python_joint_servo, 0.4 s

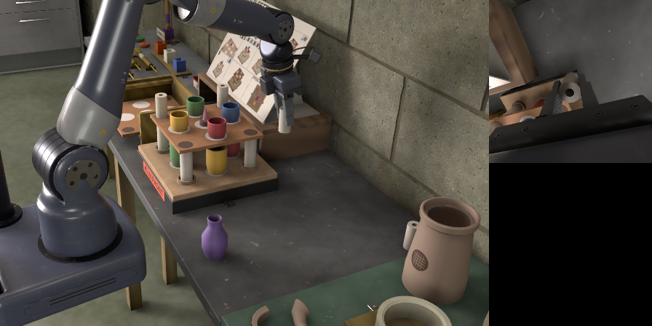R joints -4 31 78 -3 59 13, 574 24 195, 20 -3 -98, -15 -99 0, 28. Torso joints 431. Base. Camera -187 -949 760, 48 72 -49, 84 -54 3
arm.servo_j([-0.063, 0.541, 1.369, -0.048, 1.031, 0.230])
arm.gripper.move(0.028)
torso.move(0.431)
base.move(0.000, 0.000, 0.000)

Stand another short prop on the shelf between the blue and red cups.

arm.servo_j([-0.192, 0.403, 1.506, -0.074, 1.044, 0.368])
arm.gripper.move(0.024)
